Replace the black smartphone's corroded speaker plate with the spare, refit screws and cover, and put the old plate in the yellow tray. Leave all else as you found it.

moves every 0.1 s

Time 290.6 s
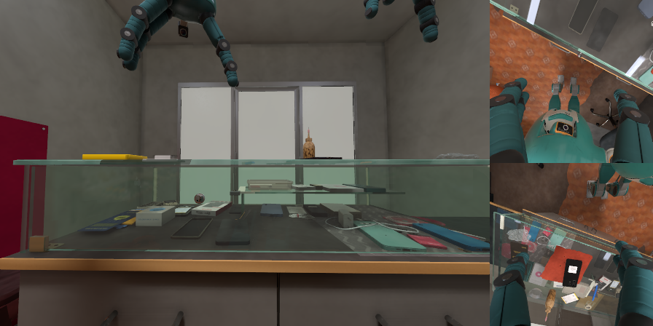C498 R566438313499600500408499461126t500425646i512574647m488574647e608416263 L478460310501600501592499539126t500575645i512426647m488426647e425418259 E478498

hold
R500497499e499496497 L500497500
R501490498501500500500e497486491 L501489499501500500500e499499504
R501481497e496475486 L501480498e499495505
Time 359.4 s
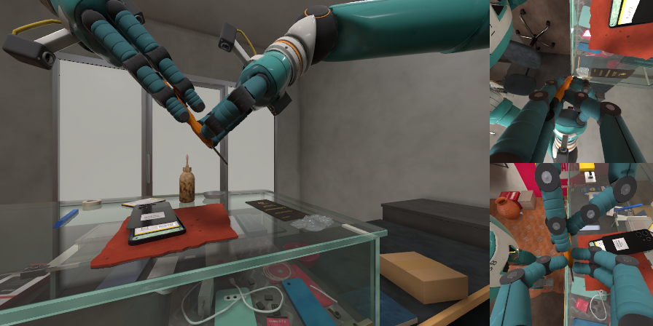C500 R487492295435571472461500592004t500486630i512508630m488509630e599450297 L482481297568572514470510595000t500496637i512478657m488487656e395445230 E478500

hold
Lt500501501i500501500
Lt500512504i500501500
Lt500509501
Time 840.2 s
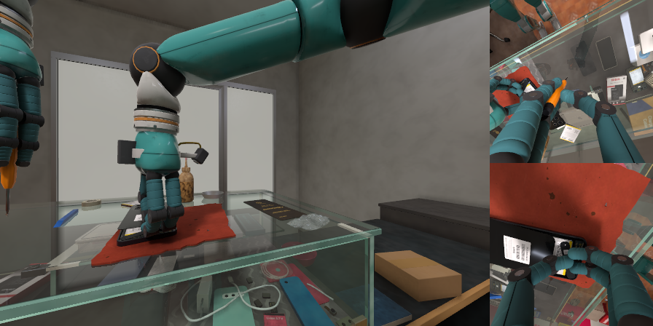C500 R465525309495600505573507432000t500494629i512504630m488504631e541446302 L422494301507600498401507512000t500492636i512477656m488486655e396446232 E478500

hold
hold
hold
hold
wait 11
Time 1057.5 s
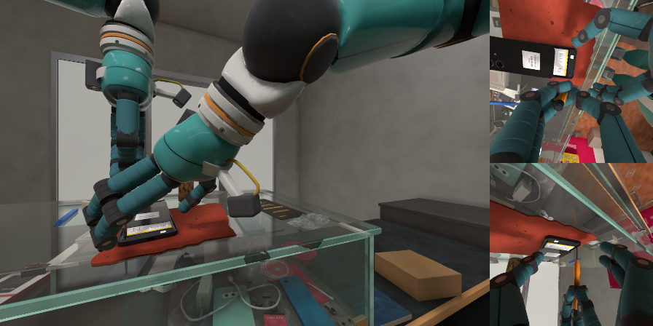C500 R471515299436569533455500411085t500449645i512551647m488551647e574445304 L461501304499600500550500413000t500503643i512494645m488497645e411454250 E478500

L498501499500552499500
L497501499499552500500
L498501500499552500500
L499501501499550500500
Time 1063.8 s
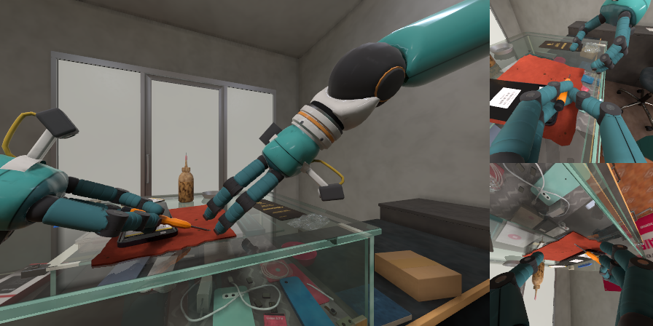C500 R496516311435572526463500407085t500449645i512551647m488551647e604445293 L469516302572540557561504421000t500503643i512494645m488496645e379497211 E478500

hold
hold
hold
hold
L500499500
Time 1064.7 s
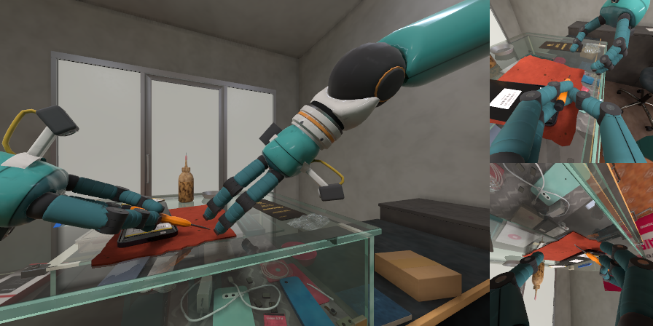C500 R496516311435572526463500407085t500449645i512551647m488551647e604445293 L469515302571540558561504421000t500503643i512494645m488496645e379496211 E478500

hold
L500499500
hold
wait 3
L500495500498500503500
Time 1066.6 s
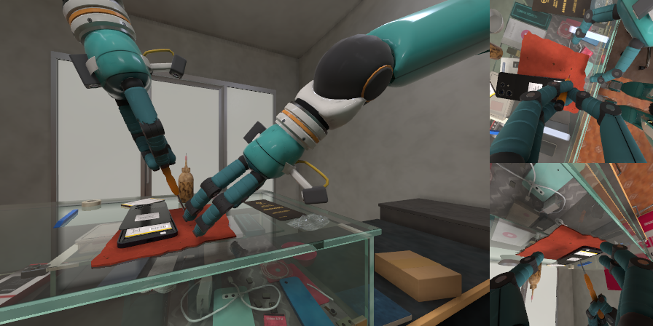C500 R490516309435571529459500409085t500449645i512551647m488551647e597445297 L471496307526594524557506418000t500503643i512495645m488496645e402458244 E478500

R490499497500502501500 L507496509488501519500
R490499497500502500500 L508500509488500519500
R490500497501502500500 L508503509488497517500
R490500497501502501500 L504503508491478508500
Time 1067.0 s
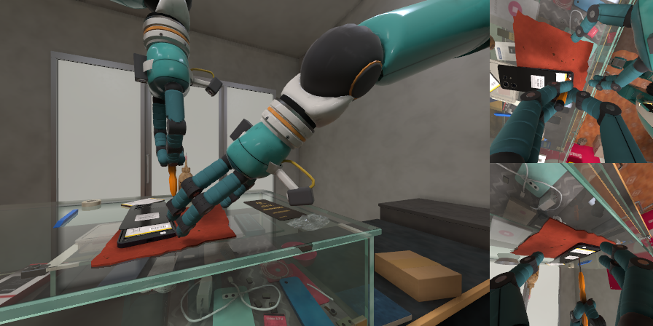C500 R485516307436570531457500410085t500449645i512551647m488551647e592446299 L474496311499600505556505417000t500503643i512495645m488496645e423450255 E478500

R490500497500502501500 L499501507496458500500
R493499498 L497500504499449498500
L499501503501447499500
L500501503501447500500
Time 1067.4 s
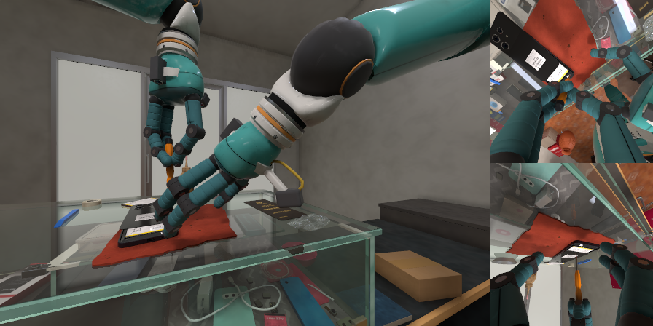C500 R483516307436570532455500411085t500449645i512551647m488551647e589446300 L474497313498600500596502473000t500503643i512495645m488496645e427449256 E478500

L500501503501446500500
L499500502501447500500
L498500502500446500500e502492498
L497501502500447500500
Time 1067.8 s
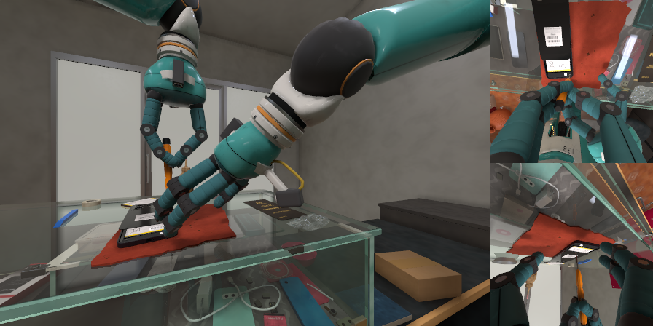C500 R483516307436570532455500411085t500449645i512551647m488551647e589446301 L473497314499600499586501551000t500503643i512495645m488496645e428447256 E478500

L498501501500447500500
L498500500500447501500
L497501500500447501500
L498501500501446500500
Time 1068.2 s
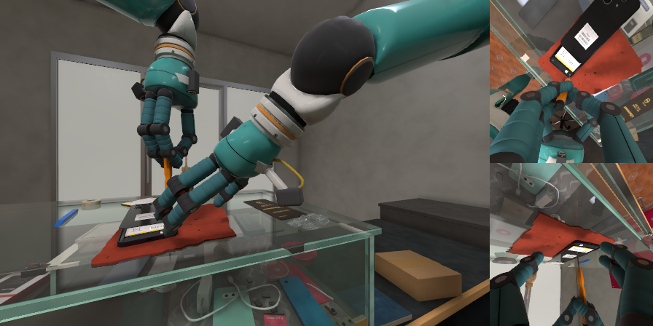C500 R483515307436569532455500411085t500449645i512551647m488551647e589446301 L472497314500600498523502597000t500503643i512495645m488496645e428444255 E478500

L497501499500447500500
L498500498500446500500
L498500498500447501500
L498501498500447501500e501488494
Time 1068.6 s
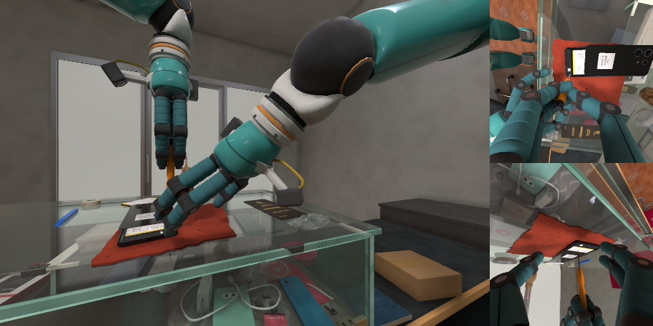C500 R483515307436570532455500411085t500449645i512551647m488551647e589446301 L471497314501600499447501585000t500503643i512495645m488496645e428441253 E478500

L499501498500446500500
L500500498500447500500
L500501498500450500500
L499502498500469500500
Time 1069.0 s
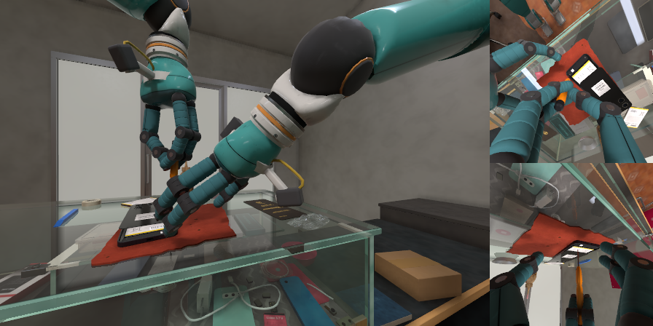C500 R483515307436570532455500411085t500449645i512551647m488551647e589446301 L471498313502600500402502522000t500503643i512495645m488496645e428436251 E478500

L500502499500489500500
L500502500
hold
hold
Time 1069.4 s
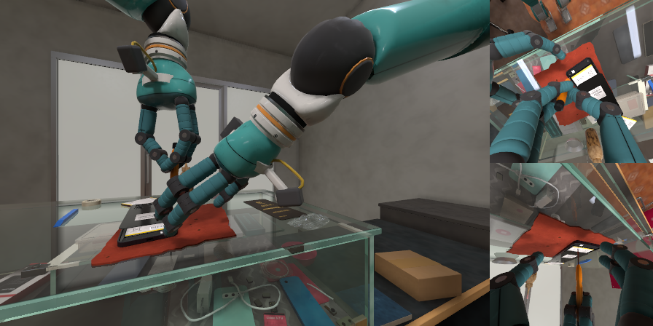C500 R483515307436570532455500411085t500449645i512551647m488551647e589446301 L471499312502600500401502512000t500503643i512495645m488496645e428436250 E478500

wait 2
L500501500
L501503500
L501504500
L501503500
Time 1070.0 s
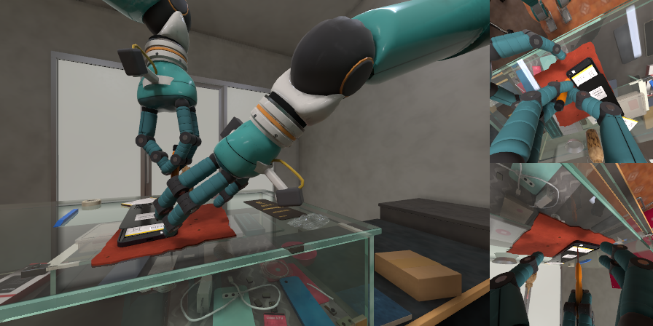C500 R483515307436570532455500411085t500449645i512551647m488551647e589446301 L471500312502600500401502512000t500503643i512495645m488496645e428436251 E478500

L500502500
hold
hold
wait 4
L500501500
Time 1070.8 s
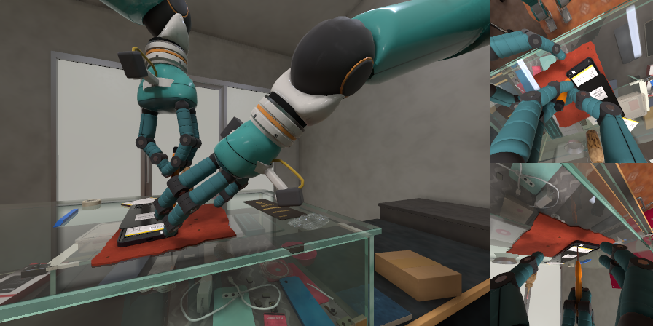C500 R483515307436570532455500411085t500449645i512551647m488551647e589446301 L471500312502600500401502512000t500503643i512495645m488496645e428437251 E478500

hold
hold
hold
L500501500
hold
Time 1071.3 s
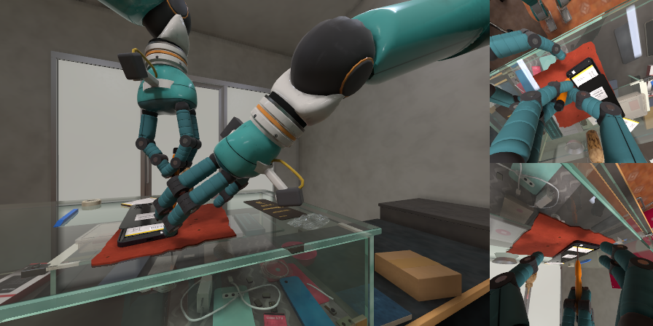C500 R483515307436570532455500411085t500449645i512551647m488551647e589446301 L471501312502600500401502512000t500503643i512495645m488496645e428437251 E478500

hold
hold
hold
hold
hold
hold
L500501500
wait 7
L498501502500520498500
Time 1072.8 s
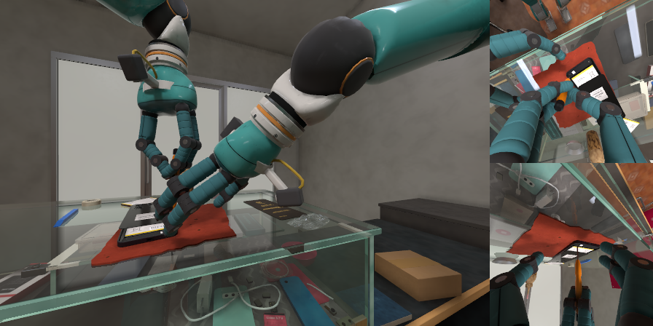C500 R483515307436570532455500411085t500449645i512551647m488551647e589446301 L471501312502600500401502516000t500503643i512495645m488496645e428437251 E478500

L496501503500541496500
L497501504499548496500
L500501505499548498500
L503501504500548499500
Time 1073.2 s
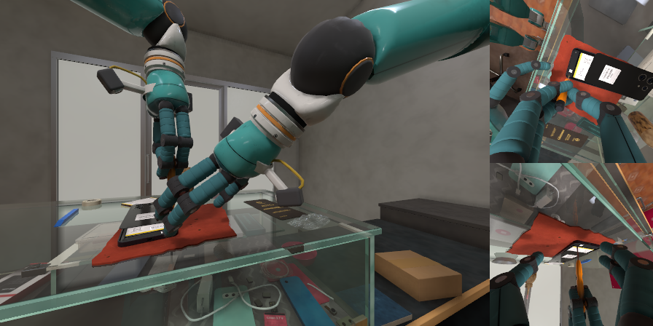C500 R483515307436570532455500411085t500449645i512551647m488551647e589446301 L471501314505600496436506577000t500503643i512494645m488497645e426443253 E478500

L503501504501549500500
L504501503500549500500
L504500502500549500500
L504500501500549500500
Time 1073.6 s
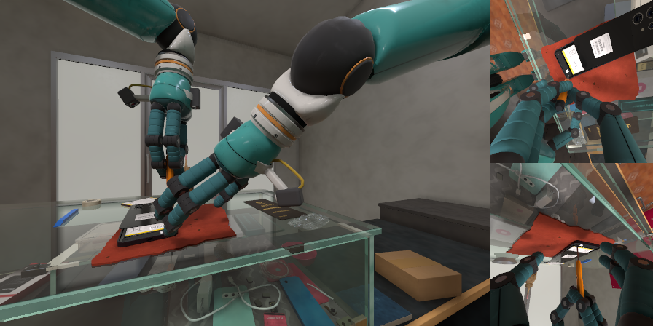C500 R483515307436570532455500411085t500449645i512551647m488551647e589446301 L472501315501600494504506600000t500503643i512494645m488496645e429447256 E478500

L504501501500549500500
L505501500500549499500e506502502
L504501499500549500500
L504500498500548500500
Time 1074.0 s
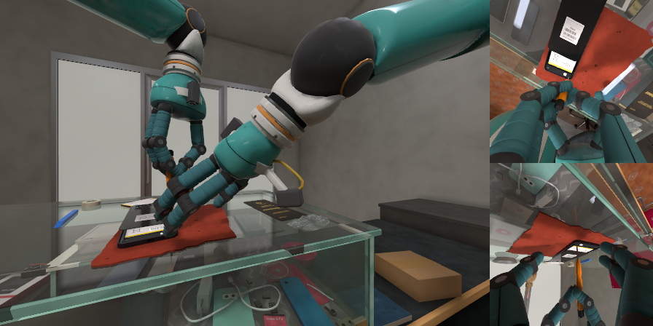C500 R483516307436569532455500411085t500449645i512551647m488551647e589446300 L474502315497600495570506571000t500502643i512494645m488496645e432448257 E478500

L503501498500544499500
L502501499500528499500
L500500500500511500500
hold
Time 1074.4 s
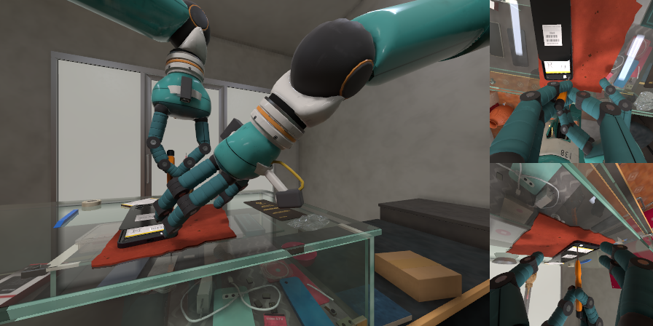C500 R483516307436570532455500411085t500449645i512551647m488551647e589446300 L474501315496600496590506543000t500502643i512494645m488497645e432449258 E478500

hold
R500500500 L501501497500520500500
L502501495500540500500
L501501494500548500500
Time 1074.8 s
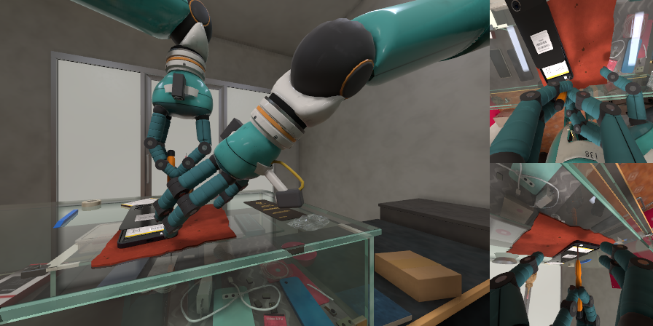C500 R483516307436570532455500411085t500449645i512551647m488551647e589446300 L475502313494600498600506507000t500502643i512494645m488497645e430450257 E478500

L500500494499548500500
L499500495499549500500
L498501495499549499500
L498501495499548499500
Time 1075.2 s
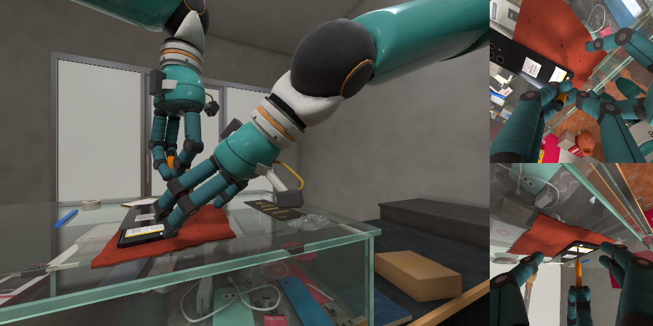C500 R483516307436570532455500411085t500449645i512551647m488551647e589446300 L474502311495600502578506438000t500503643i512494645m488496645e426452256 E478500

L497501495500548500500
L497501496500548500500
L496501498499549499500
L496501499499549500500e491504498
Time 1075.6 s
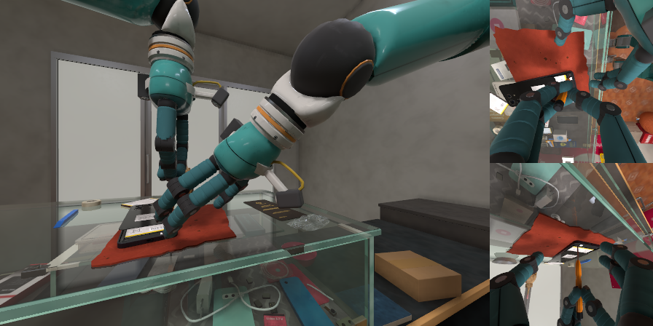C500 R483516307436570532455500411085t500449645i512551647m488551647e589446301 L473501310498600506517506402000t500503643i512494645m488496645e422454255 E478500

L496501499499549500500e492503498
L495501500499549500500
L496501501499545500500
L497501501500528500500
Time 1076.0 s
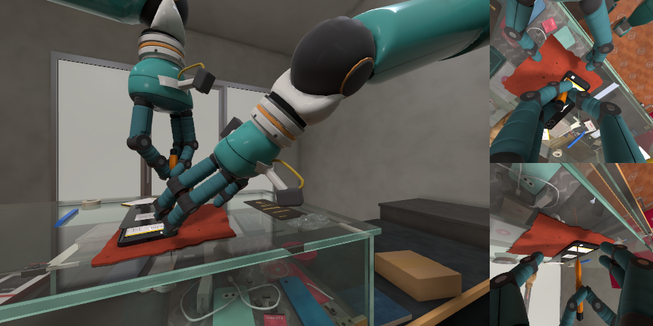C500 R483515307436570532455500411085t500449645i512551647m488551647e589446301 L472501310501600506452506413000t500503643i512494645m488496645e419456255 E478500

L499502501500510500500
hold
L500501500
hold
hold
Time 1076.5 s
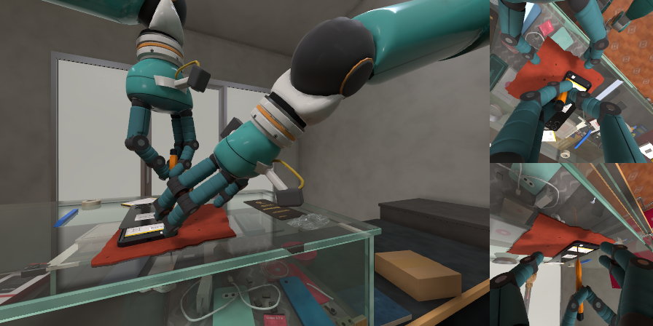C500 R483515307436570532455500411085t500449645i512551647m488551647e589446301 L472501310502600506448506415000t500503643i512494645m488496645e418456254 E478500

L500498500
L500496501499495500500
L502496503497477500500
L503498503496458501500
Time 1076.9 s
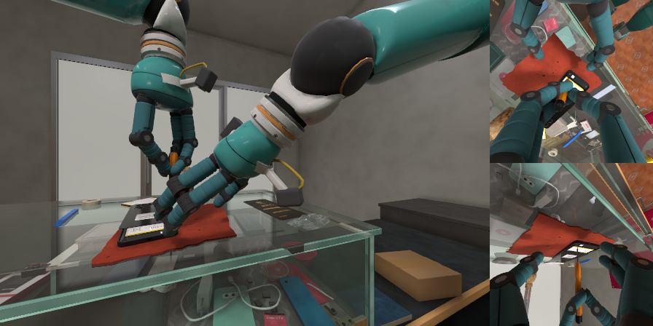C500 R483515307436570532455500411085t500449645i512551647m488551647e589446301 L472500310501600503469503405000t500502643i512494645m488496645e420455255 E478500

L504499502497450501500
L503500501499448500500
L502500501501448500500
L502500501501447501500
